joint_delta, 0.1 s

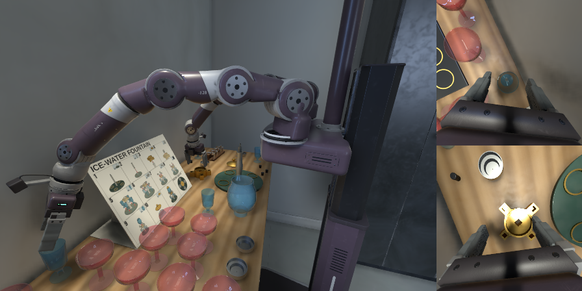R joints -17 78 8 54 -20 44 -65, 562 -90 74, 3 -24 -97, -99 -11 0, 94. L joints 38 78 2 50 -25 29 -132, 534 610 138, 18 39 -90, 92 -40 0, 74. Torso joints 845. Base. Camera -31 761 507, 45 -84 -30, -88 -48 1

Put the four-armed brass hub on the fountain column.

R499472521532508497594500 B500500500
